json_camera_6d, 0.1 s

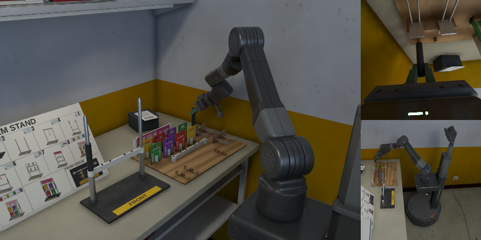R 66 -40 1686, -57 43 70, -66 28 -70, 18. Base. Camera 708, 1 -92 -38
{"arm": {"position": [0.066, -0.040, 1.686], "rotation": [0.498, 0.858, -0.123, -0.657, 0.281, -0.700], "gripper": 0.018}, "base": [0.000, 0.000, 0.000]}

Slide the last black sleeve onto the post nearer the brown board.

{"arm": {"position": [0.063, -0.066, 1.667], "rotation": [0.500, 0.858, -0.121, -0.654, 0.282, -0.702], "gripper": 0.000}, "base": [0.000, 0.000, 0.000]}
